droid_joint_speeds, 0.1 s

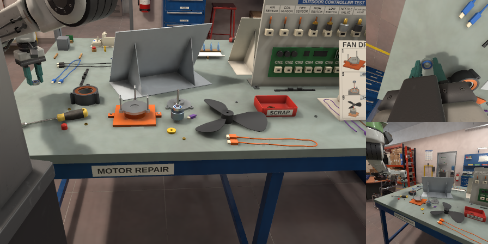R joints -72 68 80 49 -67 -83 -29, 784 417 954, 0 0 -100, 79 -61 0, 31. Torso joints 566. Base. Camera -319 -270 1479, 86 8 -51, 11 -99 4

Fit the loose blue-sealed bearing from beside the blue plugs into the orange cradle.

[0.02, 0.00, 0.00, 0.00, 0.01, 0.00, -0.02, 0.99, 0.000, -0.230, 0.060, 0.01]
